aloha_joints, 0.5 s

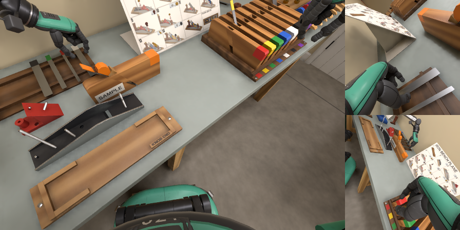R joints 76 83 -47 91 120 -88 -60, 471 -402 971, 1 0 -100, 34 94 0, 8, tips 15 30 125, 16 63 125, 6 44 74, -10 40 66, -22 39 60. L joints 74 41 -49 65 88 -73 -48, 652 239 827, 1 0 -100, -49 87 0, 17, tips 15 -24 124, 16 -70 126, 6 -43 74, -10 -40 66, -21 -39 60. Torso joints 171. Base. Camera 167 -11 1195, 47 -9 -88, -14 -99 3
[1.294, 0.709, -0.864, 1.137, 1.543, -1.267, -0.845, 0.18, 0.015, -0.024, 0.124, 0.016, -0.070, 0.126, 0.006, -0.043, 0.074, -0.010, -0.040, 0.066, -0.021, -0.039, 0.060, 1.331, 1.455, -0.828, 1.590, 2.088, -1.532, -1.041, 0.09, 0.015, 0.030, 0.125, 0.016, 0.063, 0.125, 0.006, 0.044, 0.074, -0.010, 0.040, 0.066, -0.022, 0.039, 0.060, 0.171, 0.000, 0.000, 0.000]

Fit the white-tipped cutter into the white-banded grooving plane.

[1.275, 0.709, -0.902, 1.116, 1.565, -1.217, -0.875, 0.18, 0.015, -0.024, 0.124, 0.016, -0.069, 0.126, 0.006, -0.043, 0.074, -0.010, -0.040, 0.066, -0.021, -0.039, 0.060, 1.330, 1.455, -0.830, 1.590, 2.088, -1.531, -1.042, 0.08, 0.015, 0.030, 0.125, 0.015, 0.063, 0.125, 0.006, 0.044, 0.074, -0.010, 0.040, 0.066, -0.022, 0.039, 0.059, 0.172, 0.000, 0.000, 0.000]
